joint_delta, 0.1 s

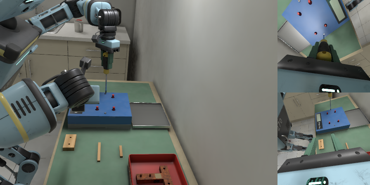R joints 100 81 -55 116 -41 72 -58, 414 -264 1040, 1 82 -57, 100 0 2, 48. L joints 151 24 -106 95 -63 86 105, 499 94 1029, 0 0 -100, -63 77 0, 33. Torso joints 359. Base. Camera 468 -926 1393, 17 88 -43, 99 -14 9

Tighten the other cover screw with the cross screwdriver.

R499500499500500499499500 L531492458503527471772468 B500500500
